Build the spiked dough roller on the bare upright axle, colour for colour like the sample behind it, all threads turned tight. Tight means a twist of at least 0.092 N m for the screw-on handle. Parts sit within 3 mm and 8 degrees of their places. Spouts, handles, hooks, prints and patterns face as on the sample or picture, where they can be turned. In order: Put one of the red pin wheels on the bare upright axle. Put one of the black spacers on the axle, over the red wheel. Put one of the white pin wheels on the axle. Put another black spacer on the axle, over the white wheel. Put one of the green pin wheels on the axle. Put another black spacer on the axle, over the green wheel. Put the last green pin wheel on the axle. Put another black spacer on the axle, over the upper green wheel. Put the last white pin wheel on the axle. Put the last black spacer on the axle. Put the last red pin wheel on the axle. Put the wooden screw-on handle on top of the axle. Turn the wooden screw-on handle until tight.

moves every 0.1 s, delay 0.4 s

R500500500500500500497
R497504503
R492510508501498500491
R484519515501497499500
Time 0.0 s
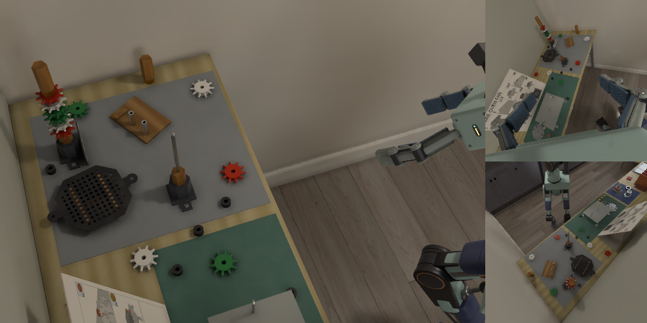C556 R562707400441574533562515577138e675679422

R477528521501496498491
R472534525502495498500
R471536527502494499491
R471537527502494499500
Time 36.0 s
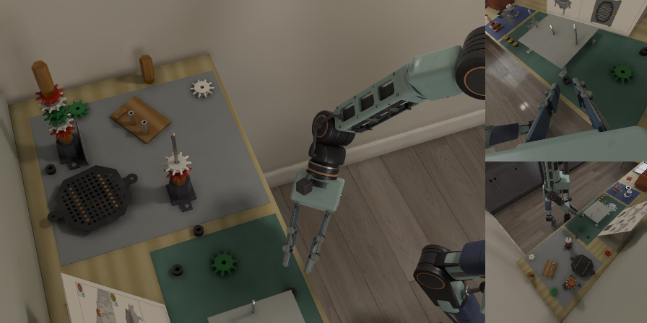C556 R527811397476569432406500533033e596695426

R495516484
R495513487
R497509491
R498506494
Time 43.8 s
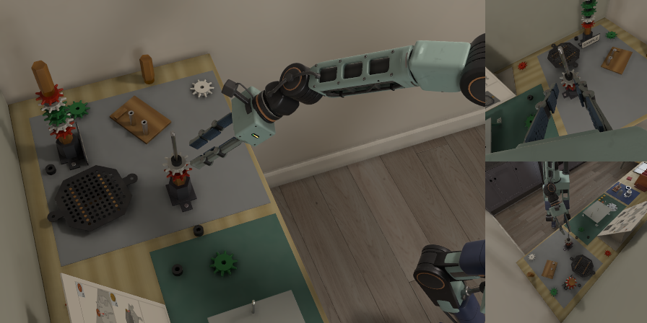C556 R478785446428569494493501600044e597692420

R512525458500506496500
R512526459500505496500
R510526461500503498500
R508525466
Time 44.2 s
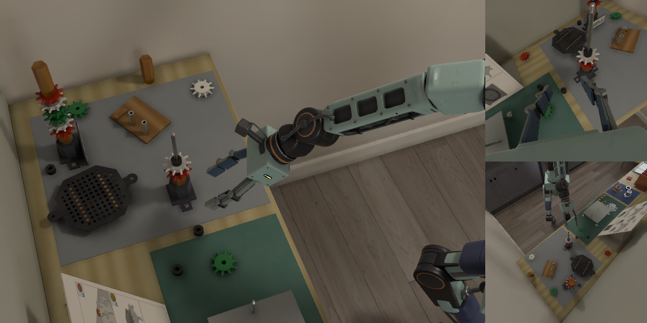C556 R485793427432574502504501600071e600688408

R506520480
R503513487
R501507494
R501504497
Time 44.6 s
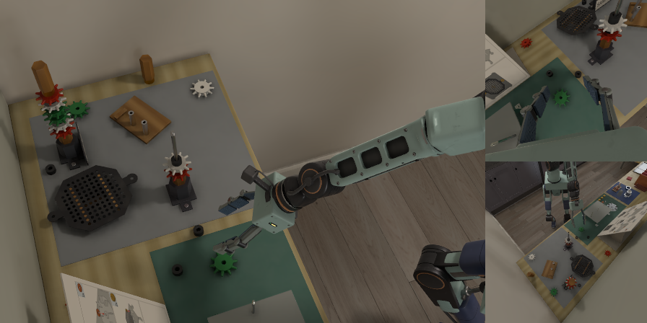C556 R490804409436577507511501599081e598690396

R501502498
hold
hold
hold
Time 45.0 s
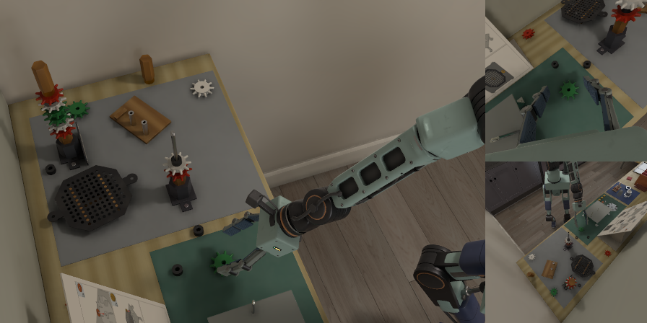C556 R492810402436577507512500599081e595692400

R498509501
R496517501
R494522501
R494522500500499500500
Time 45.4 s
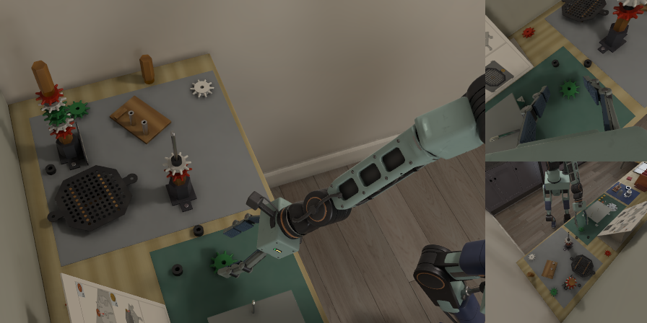C556 R492811402436577507511501599082e595692401

R495518500e487512507
R497511500e492508502
R499504499e497503502
hold
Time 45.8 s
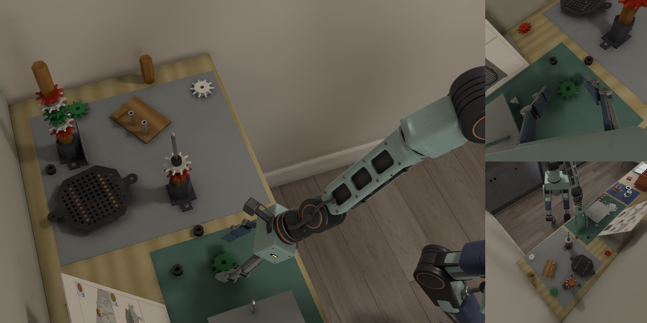C556 R490818402436577507511500599082e590696405

hold
R500500500500500500475
hold
hold
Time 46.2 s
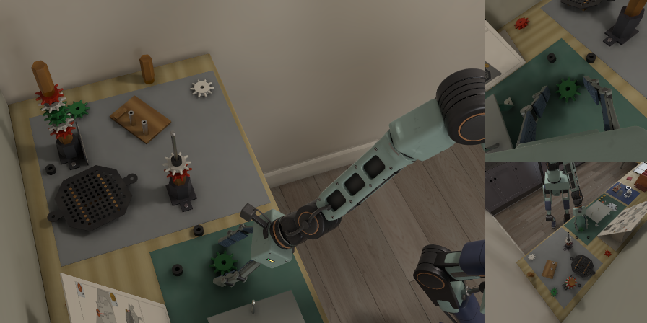C556 R489822402436577506511500599082e586699408

hold
hold
hold
R500500500500500500494
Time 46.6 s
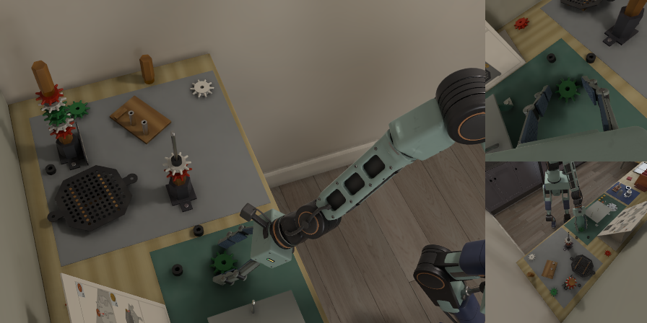C556 R489822402436577506511500599069e586699408

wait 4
R500491500
R500482500
R500479502500502499500
R498481504500504499500
R497482504501504500500
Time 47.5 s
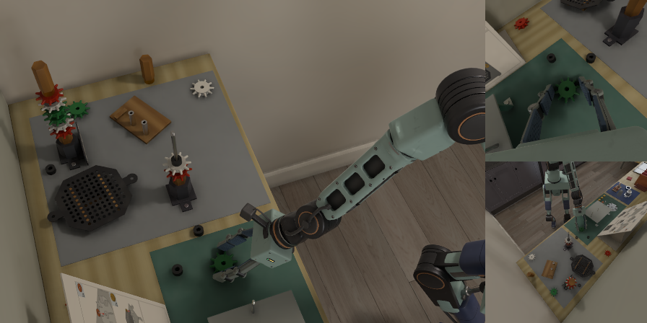C556 R489822402436577506511501599061e586699408

R497482504501504500500
R497480504500505500500
R495476507500506501500
R494473512501508501500
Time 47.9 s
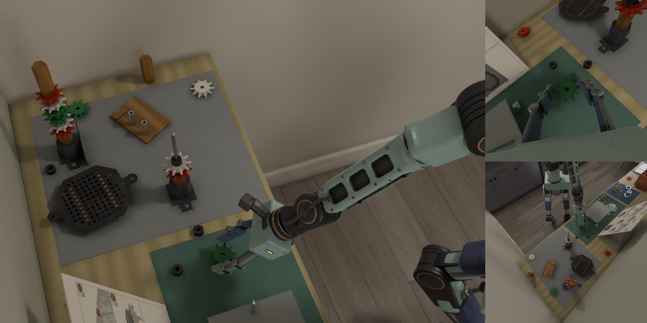C556 R489814404437577508514501599061e591695399

R493472515501510500500
R491469516501511500500
R488462522501514500500
R486457527501516500500
